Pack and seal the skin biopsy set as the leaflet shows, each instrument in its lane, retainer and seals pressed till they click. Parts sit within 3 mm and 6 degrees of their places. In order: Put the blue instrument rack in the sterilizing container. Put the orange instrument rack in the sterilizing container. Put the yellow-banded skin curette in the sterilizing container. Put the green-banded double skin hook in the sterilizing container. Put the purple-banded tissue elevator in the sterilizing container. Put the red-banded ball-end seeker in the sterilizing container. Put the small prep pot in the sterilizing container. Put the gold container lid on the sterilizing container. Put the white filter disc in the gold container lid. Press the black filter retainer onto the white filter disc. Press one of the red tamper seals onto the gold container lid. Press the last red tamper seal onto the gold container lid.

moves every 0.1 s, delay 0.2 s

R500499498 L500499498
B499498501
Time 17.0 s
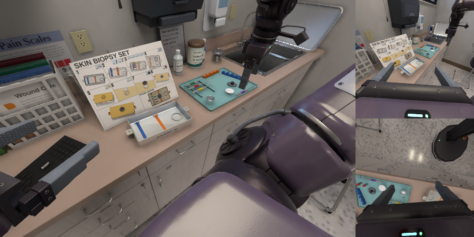C546 R559573369500600500440500420110e578502296 L454548287528529592595505470110e393584204 E447545

B498494502
B496487504
B495480505
B493473507
B491468509
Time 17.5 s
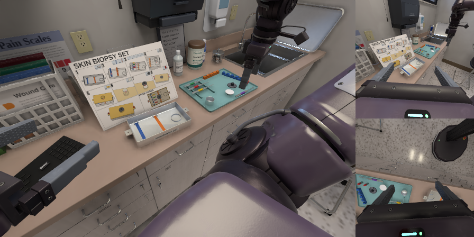C546 R559573369500600500440500420110e579502297 L454548287528529592595505470110e394584205 E447545

B489462511
B488458512
B487453513
B486449515
B485446516
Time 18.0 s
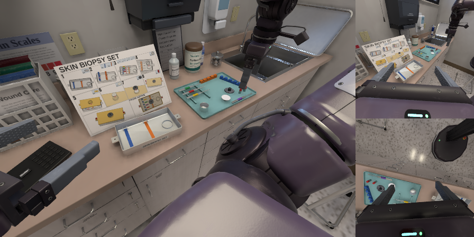C546 R559573369500600500440500420110e579502297 L454548287528529592595505470110e394584205 E447545

R501500500 B484443516
L501500499 B484441516
B484440517
B484440517
B483440517
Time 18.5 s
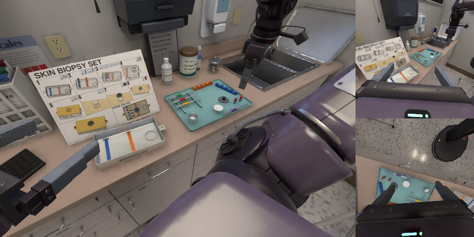C546 R559573369500600500440500420110e578502297 L454548287528529591595505470110e393584204 E447545

B483441517
B484442517
B485444516
B485448515
B486452514
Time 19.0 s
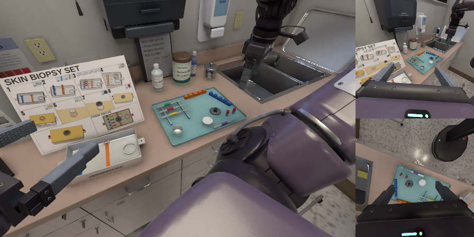C546 R558573369500600500440500420110e578502297 L454548287528529592595505470110e393584204 E447545

B488455513
B489460511
B490466510
B492472508
B494477507
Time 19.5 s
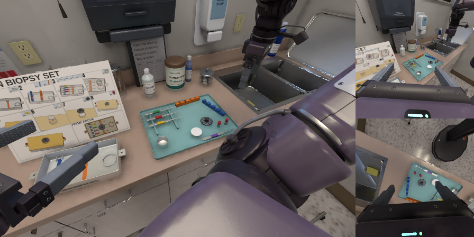C546 R558573369500600500440500420110e578502296 L453548287528530591595505470110e393584203 E447545

B496483505
B497490503
hold
hold
hold
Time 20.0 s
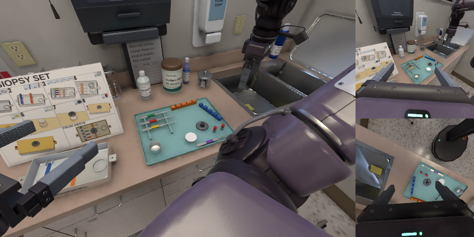C546 R558573369500600500440500420110e578502296 L453548287528530591595505470110e393584203 E447545

hold
hold
hold
hold
hold
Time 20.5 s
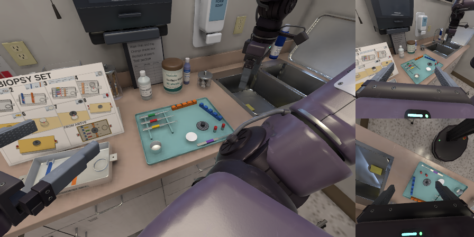C546 R559573369500600500440500420110e578502297 L454549287528529591595505470110e393584204 E447545

hold
hold
hold
R501495499e499495502 L501494499e500495501
R501487499e499487502 L501486498e500488500
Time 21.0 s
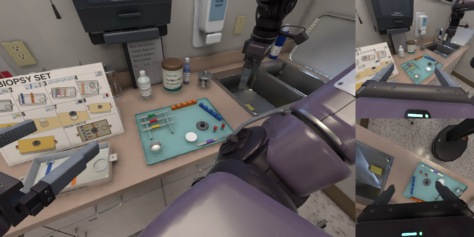C546 R559573369500600500440500420110e578502297 L454549287528529591595505470110e394584204 E447545

R500479498e499481501 L500480498e500481500
R500473497e498478501 L500475498e499475502
R500474498e498478502 L500475498e499476502
R500478499e499479502 L500477498e500479501
R500480499e499479502 L500479498e500481500
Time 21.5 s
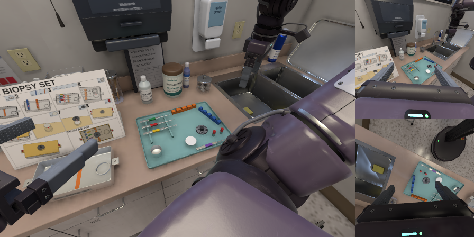C546 R559571369500600500440500420110e578502296 L454547287528529591595505470110e393582205 E447545

R501479498e499479502 L501479498e500480500
R501479498e500480501 L501479498e500481500
R500481498e501481502 L500482498e501484499
R500487498e502484503 L500488498e503490497
L500495498
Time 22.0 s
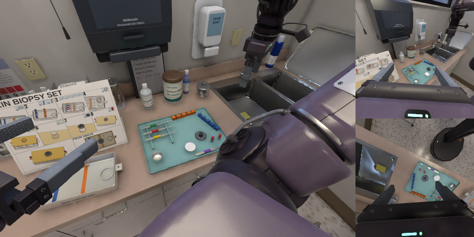C546 R559572369500600500440500420110e578502296 L454547287528529591595505470110e393582204 E447545

hold
hold
hold
R500498498
R500499498500499500460
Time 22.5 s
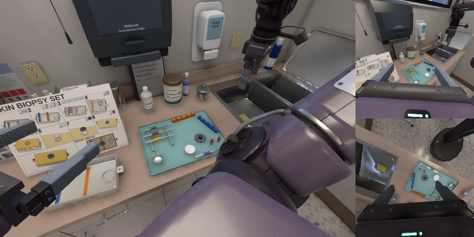C546 R559573369500600500440500420110e578502296 L454549287528529591595505470110e394584204 E447545

R499503499499496499460e495497504
R499508500499492498460e491494505
R498512502499489497460e489493506
R497514502498486496460
R497515502498484496460
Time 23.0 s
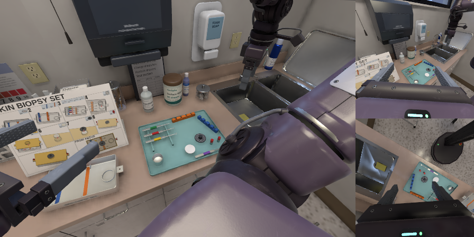C546 R558577370503600498449500414077e575500298 L454548287528529591595505470110e393584204 E447545

R498516503498483496460
R498516503499483495471
R498515502499482495500
R498514502499482495500e497503512
R497514503500483495500
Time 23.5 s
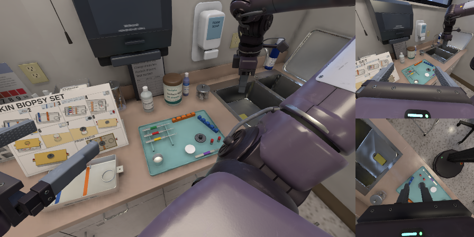C546 R557586372513599497480500402028e572500304 L454548287528529591595505470110e393584204 E447545

R498514503500483495500
R498513503500482494500
R498513503501482494500
R498513503501483495500
R498513503501483495500e501505507
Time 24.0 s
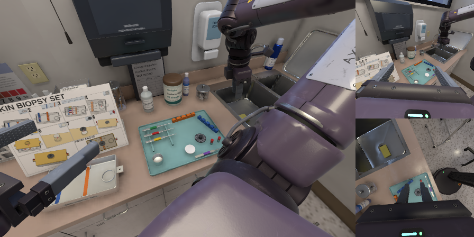C546 R555594375523597503513500401028e570501309 L454549287528529591595505470110e394584204 E447545

R498512504502482495500e502505507
R498512504502483496500e505507506
R498512503503483495500e508511507
R498513503503482495500e506509506
R498512504503482496500
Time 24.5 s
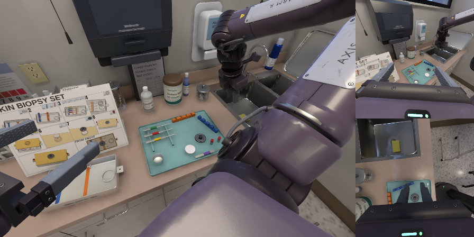C546 R554602377530594515545500411028e572504312 L454549287528529591595505470110e394584204 E447545

R497512504503483496500
R496512503504483496500e507510504
R496513503504482496500e512513503
R497512505504482497500e508509501
R497512505504483497500
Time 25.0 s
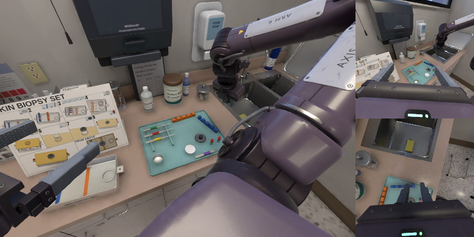C546 R552610380529591530572500431028e576508313 L454549287528529591595505470110e394584204 E447545

R497512503505483497500
R496511503505483497500
R496511503505482498500
R496512504505482498500
R496512504505483498500
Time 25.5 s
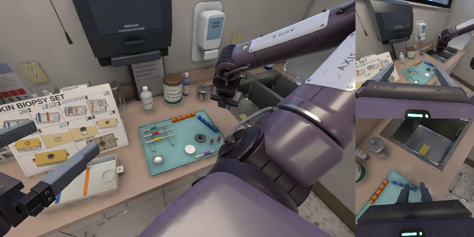C546 R550617383521586546591500459028e578509311 L454549287528529591595505470110e394584204 E447545

R495513504506483499500
R494513503506482499500
R494512502505482500500
R494513503505482500500
R495513503506482500500
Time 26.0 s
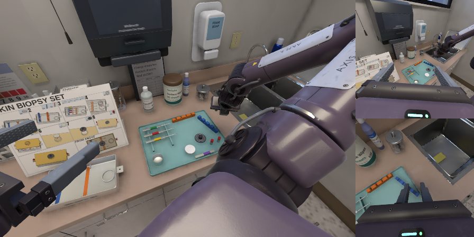C546 R547624386505580559600500491028e580511310 L454549287528529591595505470110e394584204 E447545

R494514503506482501500
R494513503506482501500
R494513502505482501500e497508513
R494514502505483501500e497510516
R493514502505483502500
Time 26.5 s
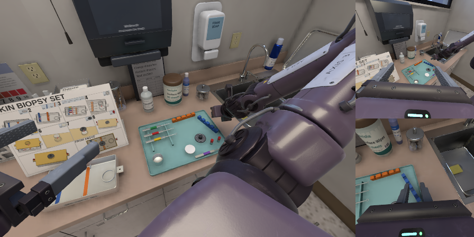C546 R543632389483574565597500525028e580514314 L454549287528529591595505470110e393584204 E447545

R493513502505483503500
R495513501505485502500
R495512501504487502500
R495511501503488502500
R496509500502490502500
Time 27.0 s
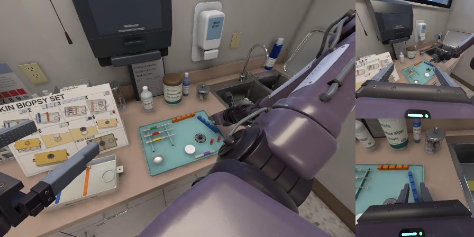C546 R540640390462567563585500552028e580523322 L454549287528529591595505470110e393584204 E447545

R497508500502492502500
R498507500502495501500
R498506499501497500500
hold
hold
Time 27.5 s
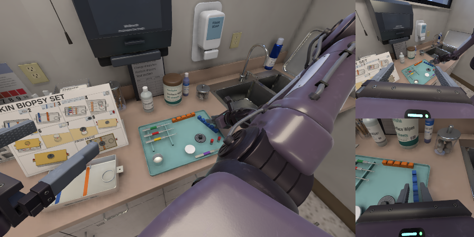C546 R538645391452565559578500563028e580529326 L454549287528529591595505470110e393584203 E447545

hold
R500499499
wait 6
R501498498
hold
R501498498
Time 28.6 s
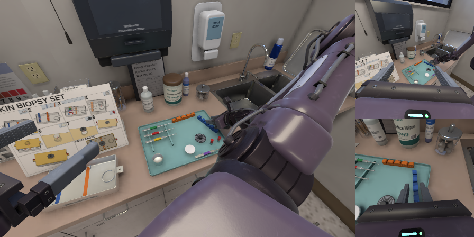C546 R538645391452565559577500563028e580529326 L454549287528529591595505470110e393584204 E447545

R500498498
hold
hold
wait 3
R499504501501500501500
R497510503
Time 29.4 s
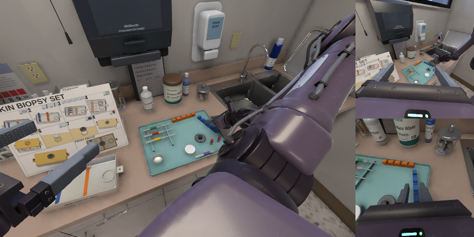C546 R538645391452565559577500563028e580529326 L454549287528529591595505470110e393584204 E447545

R497512503
R498512503
R497510502
R498508502
R498506501
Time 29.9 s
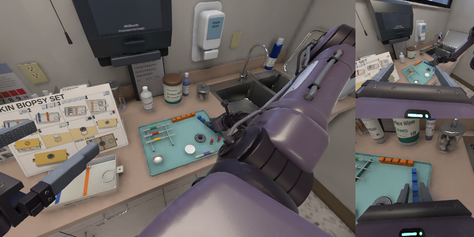C546 R537652393451564560577500563028e579536329 L454549287528529591595505470110e393584203 E447545

R499505500
hold
hold
R500499499500500500472
hold
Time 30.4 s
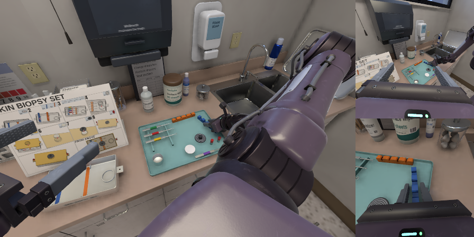C546 R536654394451564560577500563028e579538330 L454549287528529591595505470110e393584204 E447545

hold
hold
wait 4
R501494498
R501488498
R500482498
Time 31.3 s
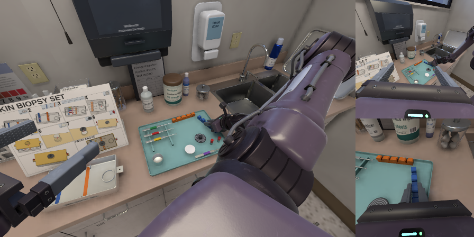C546 R536654394451564559577500563015e579537330 L454549287528529591595505470110e393584203 E447545

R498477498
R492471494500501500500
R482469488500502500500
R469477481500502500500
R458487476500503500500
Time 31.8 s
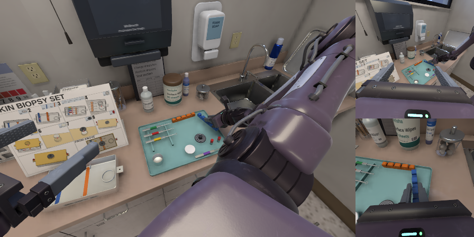C546 R534642392452564560578500562012e580526324 L454549287528529591595505470110e393584203 E447545

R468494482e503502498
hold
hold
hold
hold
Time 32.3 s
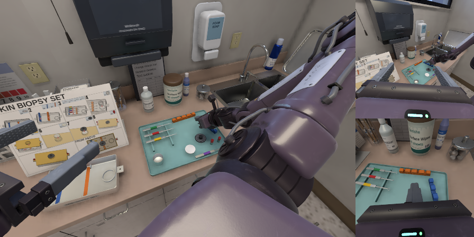C546 R520637385454564562580500560000e581525322 L454549287528529591595505470110e394584204 E447545

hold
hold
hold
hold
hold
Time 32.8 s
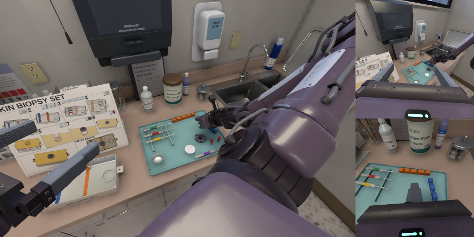C546 R520637385454564561580500560000e581525322 L454549287528529591595505470110e394584204 E447545

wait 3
R509501501500500500528
R518503504500499500500
R523506507
R525510507500498500500
R522512506
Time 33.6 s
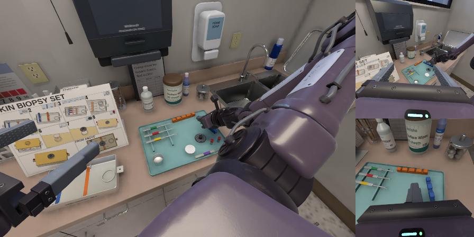C546 R525639387454564561580500561004e581525323 L454549287528529591595505470110e394584204 E447545

R518511505501499500500
R513509503
R510507502500499499500
R505504500
hold
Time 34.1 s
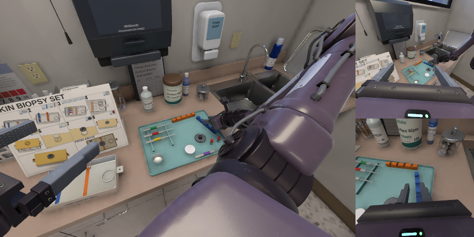C546 R535645390452564560578500562028e580529326 L454549287528529591595505470110e393584203 E447545

hold
hold
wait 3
R500503501
R499508502500501501500
R499511503
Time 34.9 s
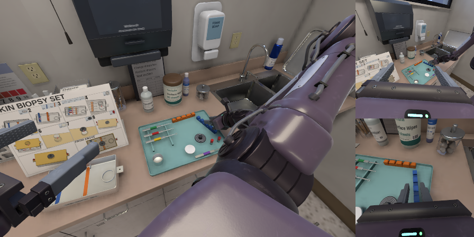C546 R536646391452565560578500563028e580530326 L454549287528529591595505470110e394584204 E447545

R498511503
R498510502
R498508501
R498506500
R499504500
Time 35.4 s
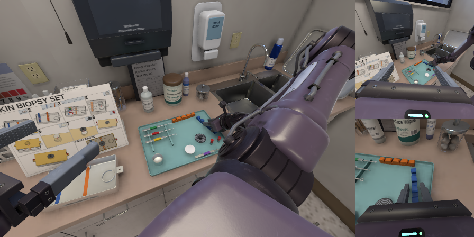C546 R535653392452564560578500562028e579536329 L454549287528529591595505470110e393584203 E447545

hold
hold
R501499499500500500472
hold
hold
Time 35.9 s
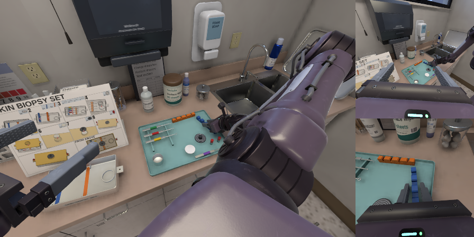C546 R535654393452564560578500562028e579538330 L454549287528529591595505470110e394584203 E447545

hold
hold
hold
hold
hold
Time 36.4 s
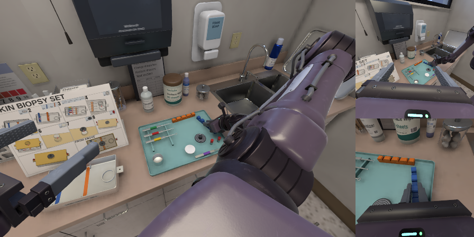C546 R535654393452564560578500562015e579538330 L454549287528529591595505470110e394584204 E447545

R500494499
R500488498
R500482498
R499477497
R491471494
R482469489501502500500
R469477482501503500500
